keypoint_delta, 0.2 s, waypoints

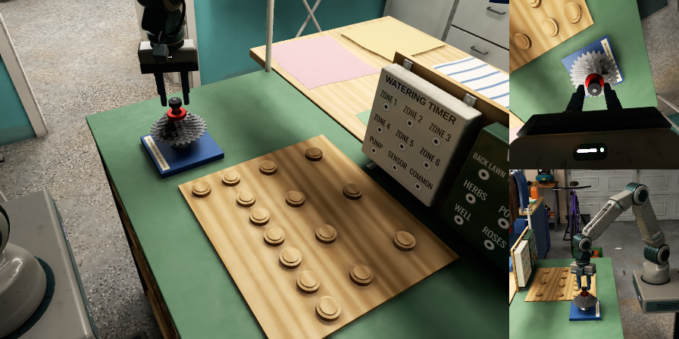R -163 457 726, 0 100 -1, -99 0 -15, 36. Base. Camera 1461, 1 67 74, 100 -1 0

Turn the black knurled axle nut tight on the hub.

R500500500488499528513499473 B500500500
